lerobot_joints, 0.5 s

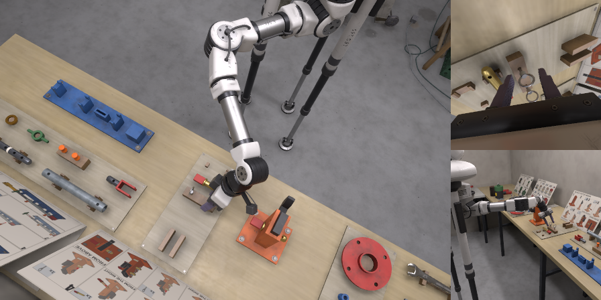R joints 57 97 -101 87 -110 82 -34, 837 -229 65, 20 -41 -89, 89 -31 34, 46. Torso joints 661. Base. Camera 1072 -212 987, -41 0 -91, -19 98 8
{"j1.pos": 56.6, "j2.pos": 96.7, "j3.pos": -101.2, "j4.pos": 87.2, "j5.pos": -110.1, "j6.pos": 81.9, "j7.pos": -33.8, "grip.pos": 42, "t1.pos": 661.1, "forward.pos": 0.0, "left.pos": 0.0, "turn_left.pos": 0.0}

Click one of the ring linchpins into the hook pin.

{"j1.pos": 56.7, "j2.pos": 97.1, "j3.pos": -100.8, "j4.pos": 87.3, "j5.pos": -109.7, "j6.pos": 82.2, "j7.pos": -33.9, "grip.pos": 0, "t1.pos": 661.2, "forward.pos": 0.0, "left.pos": -0.1, "turn_left.pos": 0.0}
